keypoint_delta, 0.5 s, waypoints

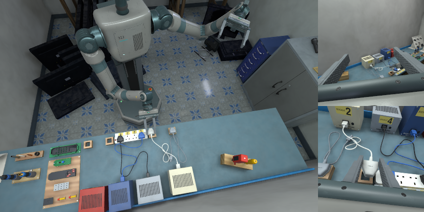R -27 1035 272, 13 61 -78, -99 0 -16, 45. L 422 602 688, -40 7 -91, -91 -12 39, 128. Base. Camera 1150, 3 91 42, 100 -3 0

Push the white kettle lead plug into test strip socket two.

R399497481490498498509498501 L499499500500501500500500499 B500500500
